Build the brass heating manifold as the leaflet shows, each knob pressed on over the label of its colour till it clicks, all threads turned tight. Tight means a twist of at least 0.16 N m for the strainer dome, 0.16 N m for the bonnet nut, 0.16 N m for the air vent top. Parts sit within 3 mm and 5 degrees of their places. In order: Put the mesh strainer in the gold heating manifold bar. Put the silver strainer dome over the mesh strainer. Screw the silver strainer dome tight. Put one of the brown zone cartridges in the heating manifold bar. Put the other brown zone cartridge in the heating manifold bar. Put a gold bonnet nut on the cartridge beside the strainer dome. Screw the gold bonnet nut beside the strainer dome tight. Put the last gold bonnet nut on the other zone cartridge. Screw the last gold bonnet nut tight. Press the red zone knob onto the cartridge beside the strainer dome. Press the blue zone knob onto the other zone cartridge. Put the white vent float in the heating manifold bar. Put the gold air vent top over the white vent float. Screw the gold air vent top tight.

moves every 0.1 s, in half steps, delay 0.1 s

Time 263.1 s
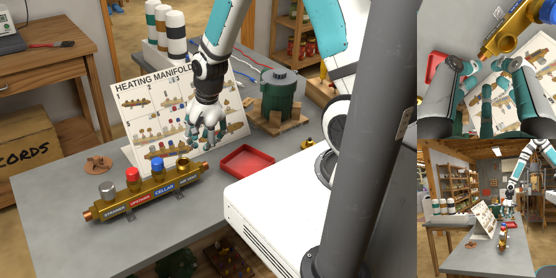C535 R496652468488598516462480591035t500475646i524492647m515521646r485521646l476492647e533504414

R601506544518474495500t500501500r500499500
R602506547517474492500
R602506547514474489500
R602506547510474487500
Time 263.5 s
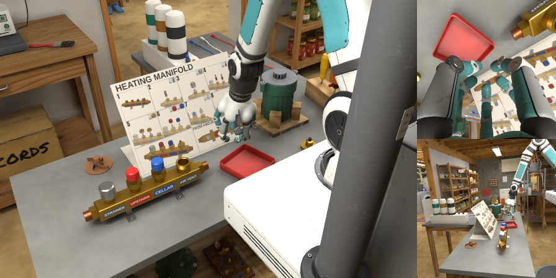C535 R517653478489596526444473579034t500475646i523492647m515521646r485520646l477492647e542503418

R602506547506474485500
R604506548506474485500t500499500
R604506548505474485500
R602506547503474484500
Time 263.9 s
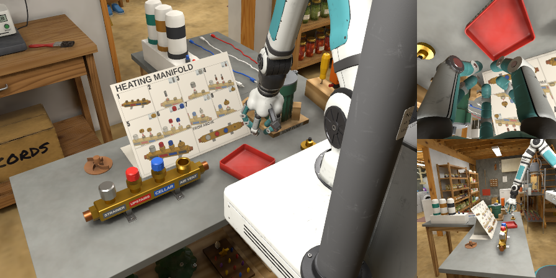C535 R538655488494596528428477565035t500475646i523492647m515521646r485520646l477492647e551505424

R602506547498474484500
R602506547496474485500
R602506547491476485500
R602506547489474486500
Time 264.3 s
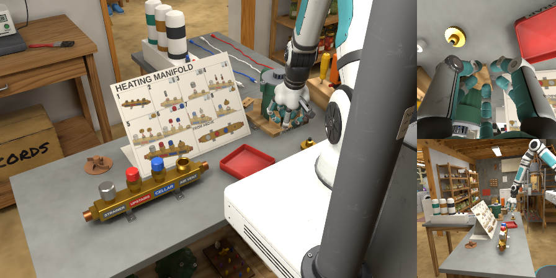C535 R560657499499597524415487550035t500475646i523492647m515521646r485520646l477492647e561509430

R602506547485474489500
R600506546484474493500
R599504548483474495500
R599506548485472495500
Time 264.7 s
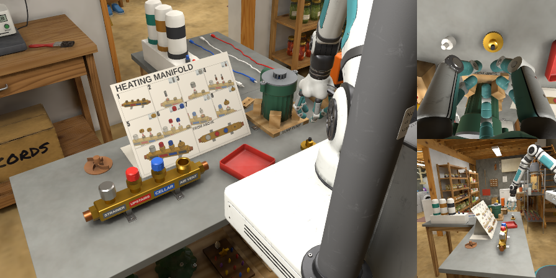C535 R582658509501599512406497533035t500475646i523492647m515521646r485520646l477492647e571517438

R598508545486472498500
R594512544485472500500
R571524533489476500500
R542532519494482499500
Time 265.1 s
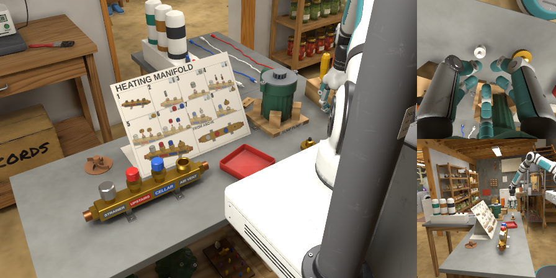C535 R602662518500600501401500513035t500475646i523492647m515521646r485520646l477492647e581530445

R517522505498490499500
R504506500500496500500
hold
hold
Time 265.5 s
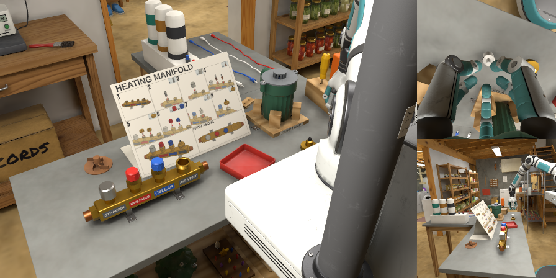C535 R604665519500600499400500508035t500475646i523492647m515521646r485520646l477492647e583533447

hold
hold
R497496497
R495496496
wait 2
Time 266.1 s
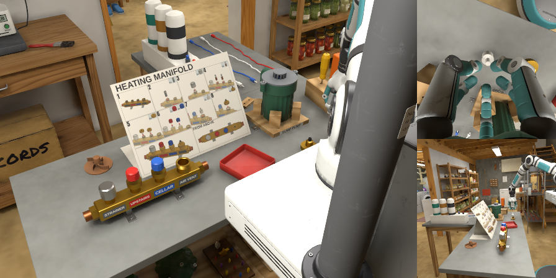C535 R603665519500600499400500508035t500475646i523492647m515521646r485520646l477492647e582533447

hold
R500520496
R500540496
R498548495
R500542496
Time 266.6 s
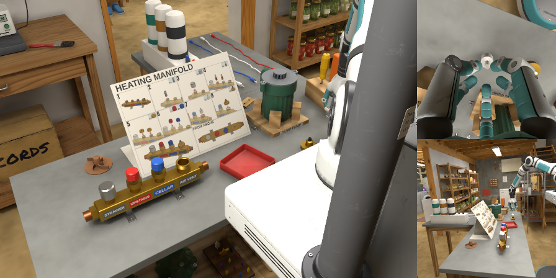C535 R603671518500600499400500508035t500475646i523492647m515521646r485520646l477492647e583537450

R500536496503500499500
R500530496
R499516497
hold
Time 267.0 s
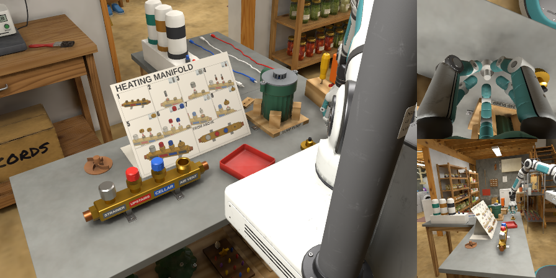C535 R603679518500600500400500508035t500475646i523492647m515521646r485520646l477492647e584541451

hold
Rt500501500i499501500l502501500
Rt500505500i496502500m498497500r503497500l505502500
hold
Rt500505500i495501500m498497500l505502500
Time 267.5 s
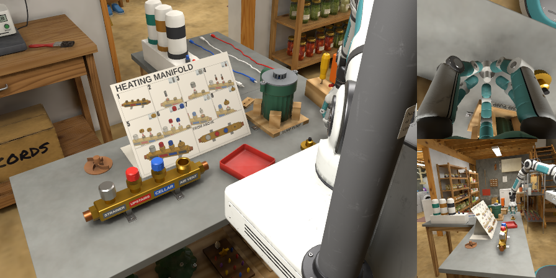C535 R603679518500600500400500508029t500478646i521493647m514519646r487518646l480493647e584541451

Rt500505500i495501500m498497500r502497500l505502500
Rt500505500i495501500m498497500r502497500l505502500
Rt500505500i495502500m498497500r502497500l505502500
Rt500505500i495502500m497496500r502496500l506502500
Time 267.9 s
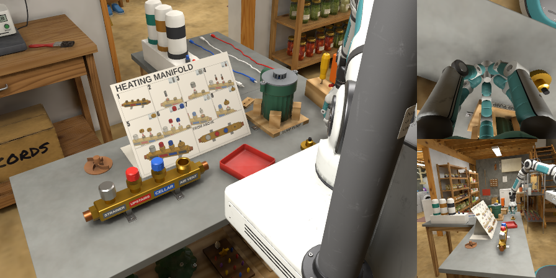C535 R603679518500600500400500508021t500484647i516495647m512516646r489515646l485495647e584541451

Rt500505500i495502500r502496500l506502500
Rt500505500i495502499m497496500r503496500l506502499
Rt500505500i494502499m497496500r503496500l506502499
Rt500505500i494502500m497496500r503496500l507502502
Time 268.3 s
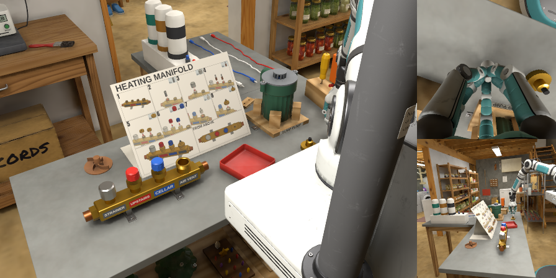C535 R603679518500600500400500508012t500489647i512497647m509513647r491512647l489497648e584541451

Rt500506500i499500500m500500499r500500499l502500499
Rt500505499i496501498m498498499r502498499l506501497
Rt500508495i489503493m494491494r507491494l514504490
Rt500513490i481505487m489484489r511484489l522506485
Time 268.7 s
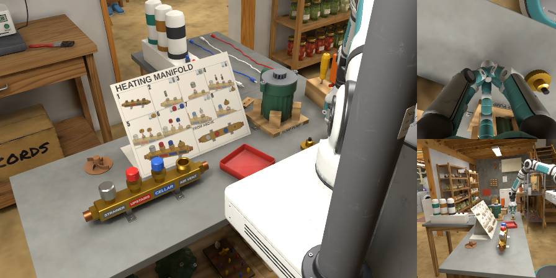C535 R603679518500600500400500508010t500491648i511497648m509513647r492512647l490498649e584541451

Rt500516488i476507484m486480485r514480485l526507481
Rm486482486
Rt500515490i478507485r513483486
hold
Rl525506482
R499492497
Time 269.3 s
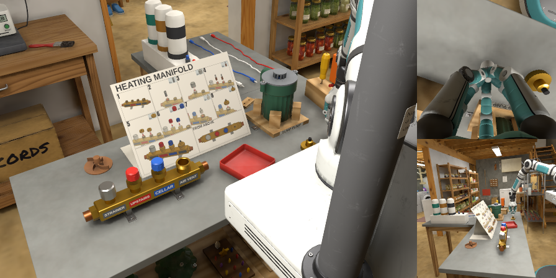C535 R603679518500600500400500508007t500492646i510497647m508511646r492510646l491498648e584541451

R499466497503496499500
R495436496508490497500
R470424483512484497500
R443432471515478496500
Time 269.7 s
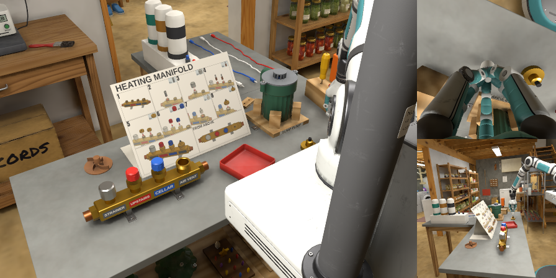C535 R601668517501600506400501502007t500492646i510497647m508511646r492510646l491498648e581531446

R419454460515476496500
R406474454515474496500
R403482453515474496500
R403482453514474498500
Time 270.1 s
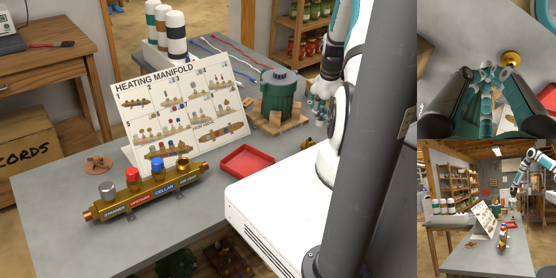C535 R582661509503598518402506483007t500492646i510497647m508511646r492510646l491498648e571517438

R403482453513474499500
R403484453512474499500
R403484453510474498500
R403484453507474499500
